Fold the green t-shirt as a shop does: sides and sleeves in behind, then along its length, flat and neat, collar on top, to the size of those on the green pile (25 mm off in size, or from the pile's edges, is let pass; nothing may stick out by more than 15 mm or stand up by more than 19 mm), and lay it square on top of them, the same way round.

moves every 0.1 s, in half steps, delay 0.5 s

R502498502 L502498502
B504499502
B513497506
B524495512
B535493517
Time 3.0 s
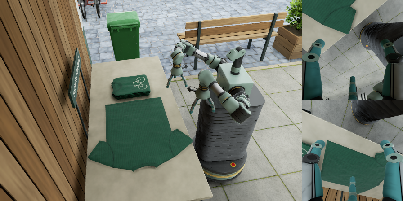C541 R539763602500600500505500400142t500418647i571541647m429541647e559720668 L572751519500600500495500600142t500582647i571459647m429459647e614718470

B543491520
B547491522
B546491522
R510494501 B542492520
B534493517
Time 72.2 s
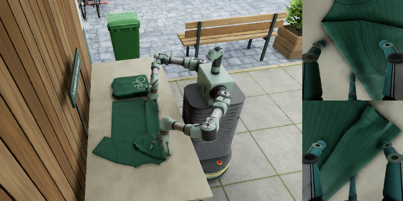C541 R490825609486599498598514517142t500421647i569539647m431540647e509751678 L507825498486599497403486481142t500579647i568460647m432460647e576750466

R504476502 L502474502
R502468502 L502468502
R502470502 L502470502
R498478502i500499500 L498478502
R496488502500496500500 L488486501500498500500
R488494501500494500500 L472492499500496500500
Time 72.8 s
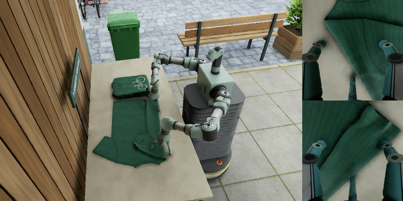C541 R491825609487599498598513517142t500421647i569540647m431540647e509751678 L508825498487599497403486481142t500579647i568460647m432460647e576750466

R482496500500492500500 L458496497498494500500
R476496499500492500500 L450496496498494500500
R476498499 L448496496500494500500
R482498500500494502500 L460498497500494502500
R490500499498494502500 L474498499
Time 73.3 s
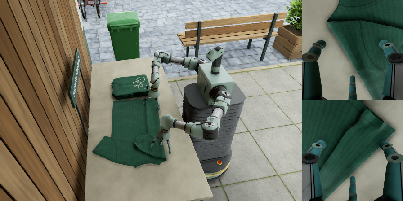C541 R491821609486599498598514517142t500421647i568540647m431540647e510748679 L508821498487599497403486481142t500579647i568460647m432460647e576748466

R496502500 L488502501
R498506500 L496506500
R500512502500500500500 L500512502
R502518502 L500518502
R502524502 L500522502
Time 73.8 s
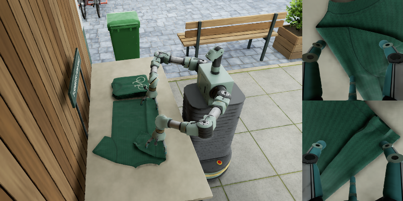C541 R487821608487599497597514522142t500421647i568540647m431540647e509748678 L499820497487599497404487477142t500579647i568460647m432460647e570748470

R502524502 L502522502
R502518502 L502516502
hold
Rm500499500
hold
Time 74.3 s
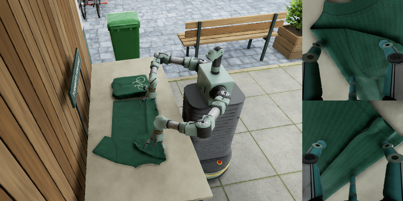C541 R486823608486599496596514524142t500421647i568540647m431540647e509750678 L497822497486599496404486476142t500579647i568460647m432460647e568749470

Ri501500500 Li499501500
hold
hold
R506504503 L506502501
R510504501 L512500501500500500500
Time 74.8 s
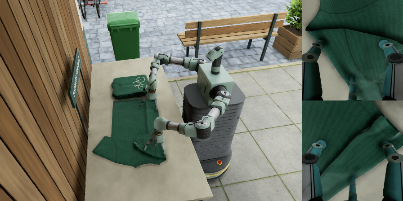C541 R486825608486599497596514524142t500421647i568540647m431539647e509751677 L497825497486599496404486476142t500579647i569460647m431460646e568751470

R516504502 L520500502
R522502502m501501500 L528500503i499500501
R530502503i499501500 L536500502500502500500
R536502502500502500500 L542500501
R540502503i498502500m500503500 L546500501
R540504503 L546500501i499499500
R538504502500502500500 L546500501500502500500m501498500
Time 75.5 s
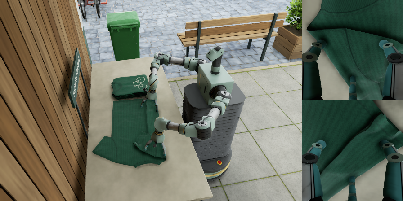C541 R487825608487599497596514524142t500421647i570538647m431538647e509751677 L498826497487599496404486476142t500579647i569461646m431461646e568751470

R536504502i498502500 L542500501i500498500
R532502502 L536500502m502498501
R526502503500502502500 L530500501
R518502502
L514502502i499498499
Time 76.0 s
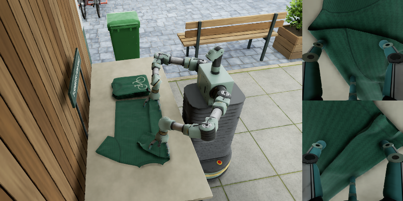C541 R493825608487599497596514523142t500421647i569539646m431539647e509751678 L506825497487599496404486477141t500579647i568462647m431461646e574751467

Lm502498500
hold
Li500499500
Ri499502501m501501500
hold
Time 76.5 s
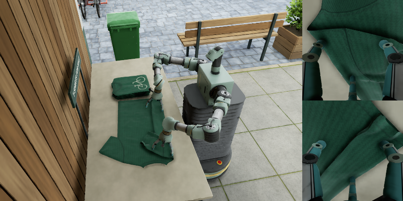C541 R498825608486599497597514522142t500421647i568539646m431540647e509751678 L511825497486599497403486478142t500579647i569461647m431461647e579751465

R506504503 L506500501
R510504503 L510500501
R516504504 L518500502m501499499
R524504505500502500500 L528500501500502500500
R530504503 L536500502
R536504504i498501500 L542500501
R540504503500502500500 L546500501500502500500
R542504503 L550500502i500500501m501499501
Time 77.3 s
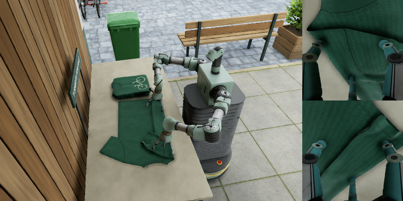C541 R498825608486599497597514522142t500421647i569540647m432540646e509751678 L512826497487599497403486478142t500579647i568460646m432460647e579751464

R544504501500502500500m501501501 L552500502500502500500e533498490
R546504501 L552500502
R546504501500504500500 L554500502500502500500
R546504503 L554500502i499499500
R546504503 L556502502500502500500
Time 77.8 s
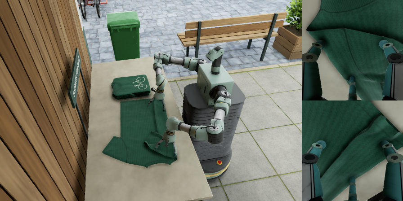C541 R503825608486599497597514521142t500421647i568539647m431540646e509751678 L518826497487599497403486479142t500579647i569460646m432460646e584752462

R546504503500502502500 L554500502500504500500
R546504503m502501500 L554500502i499499499
R546504503500502502500 L554500502
R546504503 L554500502500502500500
R544504503500504500500 L552500504i500498500m500498500
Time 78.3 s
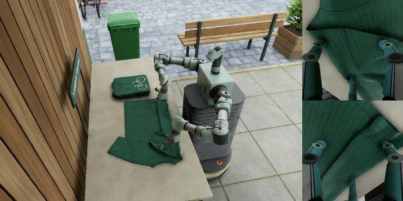C541 R511825608487599497597513519142t500421647i568539647m431540647e509752677 L527825497486599497403486480142t500579647i569461647m432460647e592752460

R542504503i498502500 L550500504500502500500
R538504502e496500485 L544500503
R532504504 L538500502500502500500
R524502503m501502500 L530500503m501499500
R518504504i499502500 L522500502
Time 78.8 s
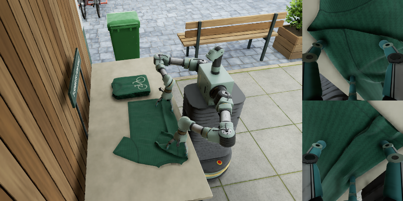C541 R519825608486599497597514518142t500421647i568539647m432539647e508753675 L537826497486599497403486482141t500579647i568461646m432461647e601754458

Li499500500
Rm500501500 Lm501498500
L506500501
R504502502
hold
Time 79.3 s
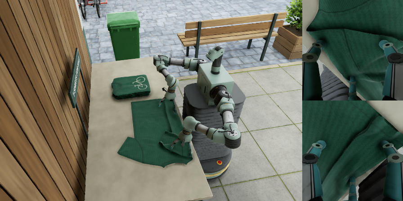C541 R526825608487599497598513517142t500421647i568539646m432540647e508752673 L544825497486599498403486482142t500579647i568460646m431460647e608756457

Rm501500500
hold
R504496502 L504494502i500500501m502498500
R504490502 L504488502
R502482502 L504480502
R502476502i500501500 L502474502
R502470502i501500500 L502470502m499500500
R502468502t500502501i498497501m503498501 L502466502t500499500m500502500
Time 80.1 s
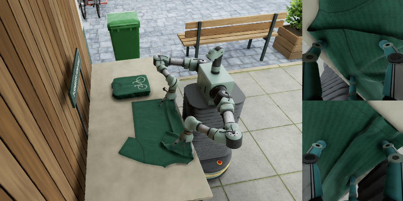C541 R527826608487599497598513517142t500421647i568540646m432540646e508752672 L546825497486599498402486483142t500579647i568460646m431461647e609756457

R502464502t500506502i493494503m507495503 L502464502t500494502i494504502m506506502
R498462504t500505500i496496500m503497500 L498460502t500495500i497502499m503504500
R491458505t500508502i490494503m510494503 L492458501
R483456508t500498499i502501499m498501499 L482454502t500498499i499500498m502501499
R473454509t500501499i499499499m501499499 L472452503t500498499i497502499m503501499
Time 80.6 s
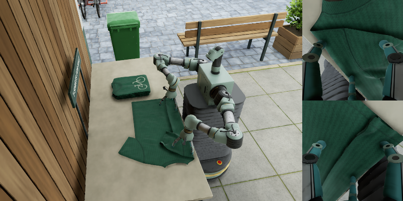C541 R527822608486599497598514517142t500421647i568541646m432540646e508750672 L546822497486599498402486483142t500579647i568460647m433459647e610755457

R462452512t500506498i501501498m498501498 L459450503t500497500i496502500m504502500
R452450515t500504499i499499499m501499499 L447450502t500497500i496503500m504502500
R443450520t500504499i494496499m506496499 L437450501t500491500i495503500m504502500
R435450521t500503500i497498500m503498500 L427448502t500497500m504502500e436456517
R427450524t500509500i493496499m507496499 L421450503t500492500i495503500m504502500
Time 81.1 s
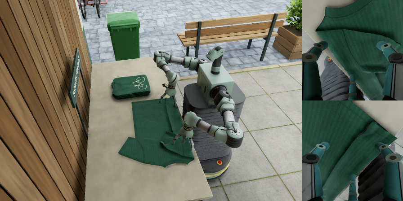C541 R525815608486599497598514517128t500427648i561536648m439536649e509745674 L544814497486599498403486483130t500573647i564463647m437464647e609754457

R423450525i496498500m504498500 L415450502t500494500i495503500m504503500
R418450527t500508500i496498500 L413450502t500492500i495503500m504503500
R417452525i495497500m504498500 L411452502t500495500i495503500m504503500
R419456525t500505500m504498500 L413454502t500494500i495503500m504502500
R421458523t500499500i496498500m504498500 L415458502t500501500i495503500m504502500
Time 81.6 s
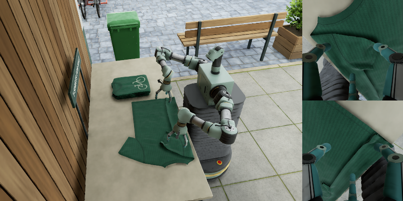C541 R515805611487599498598514517116t500434647i557533647m443533647e512739681 L533805497487599498402486483116t500566647i557467646m443467647e600748459

R427462524t500499500i496497500m504498500 L421460503t500501500i495503500m504502500
R433466523t500501500i496497500m504498500 L427464504t500499500m504502500
R445472520t500503500m504498500 L441470503t500497500m504502500
R464480512t500504500i498499500m503498500 L461480504t500496500
Rt500503500 L482488502t500501500i499501500m501501500
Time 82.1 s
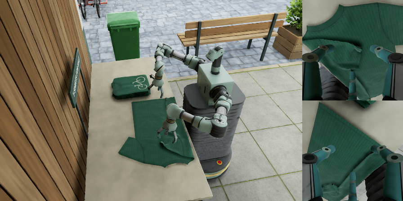C541 R498796616487599497598513517099t500444647i550529647m449529647e515734687 L515796497487599498402487483099t500556647i550471646m449471647e586740464

Rt500505500i491495500m508495500 Lt500495500i491505500m508505500
Rt500499500i499500500m501500500 Lt500500499i499500500m501501500
Rt500501500i501501500 Lt500496500i496502500m505503500
R502498502t500499500m497502500 Lt500500501i504498500m497498500
Lt500500501
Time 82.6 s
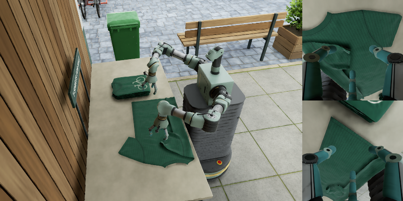C541 R487791619487599497598513517091t500446647i546526647m454527647e517732688 L503791498487599498402486483091t500554647i546474646m454473647e575735470

hold
L502498502
hold
L500498502
hold
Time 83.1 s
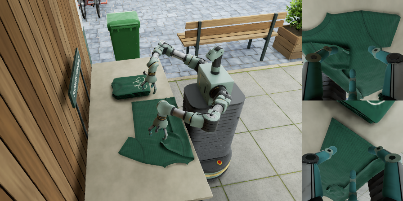C541 R486791619486599497598514517088t500448647i545526647m456526647e517731688 L502791498486599498402486483085t500552647i543475646m457475647e575735470

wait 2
R520504498t500498500i502501500m498501500 L517504512t500499499
R539510494t500496500i504502500m496502500 L530510521498498502500t500500499i499500500
R559518491 L543518531498496502500t500496500i494503500m506503500
R572522490t500497500i503502500m496502500 L550522538500494502500t500498500i498501500m502501500
R578528487t500496500i504502500m496502500 L556526543500492502500t500494500i493504500m507504500
R582530487i503502500 L557530545500492502500t500498500i500501500m501500500
